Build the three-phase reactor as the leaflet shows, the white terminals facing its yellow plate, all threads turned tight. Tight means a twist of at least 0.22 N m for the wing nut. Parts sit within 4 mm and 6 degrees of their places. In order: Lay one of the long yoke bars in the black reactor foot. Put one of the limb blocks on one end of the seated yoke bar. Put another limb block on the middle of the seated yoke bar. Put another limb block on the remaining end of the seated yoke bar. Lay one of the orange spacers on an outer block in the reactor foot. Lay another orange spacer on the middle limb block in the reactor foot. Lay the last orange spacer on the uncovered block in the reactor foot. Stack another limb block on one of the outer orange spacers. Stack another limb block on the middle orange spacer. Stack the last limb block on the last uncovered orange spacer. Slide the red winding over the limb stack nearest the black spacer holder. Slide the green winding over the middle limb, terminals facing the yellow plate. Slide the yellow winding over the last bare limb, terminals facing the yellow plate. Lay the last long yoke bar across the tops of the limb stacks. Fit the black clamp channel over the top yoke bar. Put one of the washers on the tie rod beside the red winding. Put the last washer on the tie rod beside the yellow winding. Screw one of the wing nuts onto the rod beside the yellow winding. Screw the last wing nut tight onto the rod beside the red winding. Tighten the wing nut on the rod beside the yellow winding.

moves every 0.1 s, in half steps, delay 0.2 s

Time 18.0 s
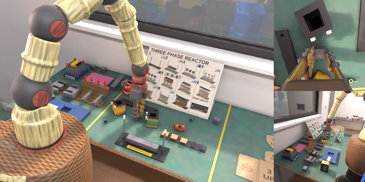C533 R514710511500600500452500412030e478548477

hold
hold
hold
R499482498
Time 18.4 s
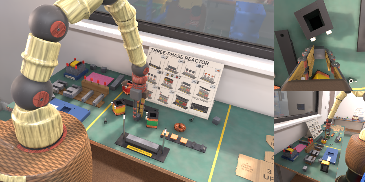C533 R514710511500600500452500412029e478548477

R499464498
R500434497
R501414489500498500500
R511416463
